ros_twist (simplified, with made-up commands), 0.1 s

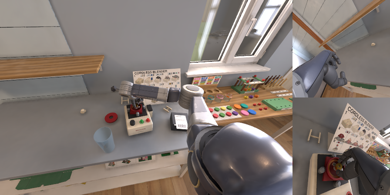R 594 -275 151, 0 0 -100, 61 -80 0, 21, tips 14 28 125, 24 65 126, 6 63 125, -9 41 57, -22 42 52. L 482 319 333, 34 3 -94, -94 -8 -34, 15, tips 17 -25 106, 17 -68 108, 6 -44 74, -10 -40 66, -21 -39 59. Base. Head -33 39. Camera 106 -46 654, 65 -42 -64, -54 -84 0

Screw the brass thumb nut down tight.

right_twist: {linear: {x: -0.006, y: 0.000, z: 0.005}, angular: {x: 0.00, y: 0.01, z: 2.02}}
right_gripper: {position: 0.029}
right_thumb: {thumb_x: 0.000, thumb_y: -0.029, thumb_z: 0.010}
right_index: {index_x: -0.001, index_y: 0.017, index_z: 0.009}
right_middle: {middle_x: 0.000, middle_y: 0.029, middle_z: 0.010}
right_ring: {ring_x: 0.000, ring_y: 0.002, ring_z: 0.011}
right_little: {little_x: -0.002, little_y: -0.010, little_z: 0.009}
left_twist: {linear: {x: 0.000, y: 0.000, z: 0.000}, angular: {x: 0.00, y: 0.00, z: 0.00}}
left_gripper: {position: 0.015}
left_thumb: {thumb_x: 0.000, thumb_y: 0.000, thumb_z: 0.000}
left_index: {index_x: 0.000, index_y: 0.000, index_z: 0.000}
left_middle: {middle_x: 0.000, middle_y: 0.000, middle_z: 0.000}
left_ring: {ring_x: 0.000, ring_y: 0.000, ring_z: 0.000}
left_little: {little_x: 0.000, little_y: 0.000, little_z: 0.000}
cmd_vel: {linear: {x: 0.000, y: 0.000}, angular: {z: 0.00}}
head: {pan: 0.00, tilt: 0.00}
